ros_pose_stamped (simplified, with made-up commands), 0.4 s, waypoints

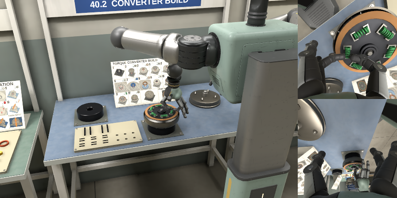R 432 -72 181, -2 34 -94, -100 0 2, 119, tips 0 -69 145, 23 103 129, 0 67 147, -23 103 129. L 366 211 109, 2 3 -100, 58 82 4, 10, tips 0 15 129, 23 -80 145, 0 -12 131, -23 -79 145. Base. Camera -803 591 827, 86 -19 -47, -22 -97 -2
right_pose: {position: {x: 0.4316, y: -0.0724, z: 0.1807}, orientation: {x: -0.694, y: 0.699, z: 0.132, w: 0.115}}
right_gripper: {position: 0.1190}
right_thumb: {thumb_x: 0.0000, thumb_y: -0.0692, thumb_z: 0.1452}
right_index: {index_x: 0.0230, index_y: 0.1027, index_z: 0.1289}
right_middle: {middle_x: 0.0000, middle_y: 0.0675, middle_z: 0.1469}
right_ring: {ring_x: -0.0230, ring_y: 0.1030, ring_z: 0.1288}
left_pose: {position: {x: 0.3662, y: 0.2107, z: 0.1093}, orientation: {x: 0.303, y: 0.953, z: 0.019, w: 0.005}}
left_gripper: {position: 0.0098}
left_thumb: {thumb_x: 0.0000, thumb_y: 0.0155, thumb_z: 0.1287}
left_index: {index_x: 0.0230, index_y: -0.0801, index_z: 0.1446}
left_middle: {middle_x: 0.0000, middle_y: -0.0120, middle_z: 0.1305}
left_ring: {ring_x: -0.0230, ring_y: -0.0791, ring_z: 0.1446}
base: {forward: 0.0000, left: 0.0000, turn_left: 0.000}

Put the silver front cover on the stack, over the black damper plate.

right_pose: {position: {x: 0.4313, y: -0.0718, z: 0.1809}, orientation: {x: -0.694, y: 0.699, z: 0.131, w: 0.115}}
right_gripper: {position: 0.1185}
right_thumb: {thumb_x: 0.0000, thumb_y: -0.0691, thumb_z: 0.1453}
right_index: {index_x: 0.0230, index_y: 0.1030, index_z: 0.1289}
right_middle: {middle_x: 0.0000, middle_y: 0.0674, middle_z: 0.1470}
right_ring: {ring_x: -0.0230, ring_y: 0.1030, ring_z: 0.1280}
left_pose: {position: {x: 0.3662, y: 0.2107, z: 0.1493}, orientation: {x: 0.443, y: 0.896, z: 0.010, w: 0.004}}
left_gripper: {position: 0.0198}
left_thumb: {thumb_x: 0.0000, thumb_y: 0.0191, thumb_z: 0.1287}
left_index: {index_x: 0.0230, index_y: -0.0987, index_z: 0.1320}
left_middle: {middle_x: 0.0000, middle_y: -0.0180, middle_z: 0.1305}
left_ring: {ring_x: -0.0230, ring_y: -0.0988, ring_z: 0.1319}
base: {forward: 0.0001, left: 0.0003, turn_left: 0.001}
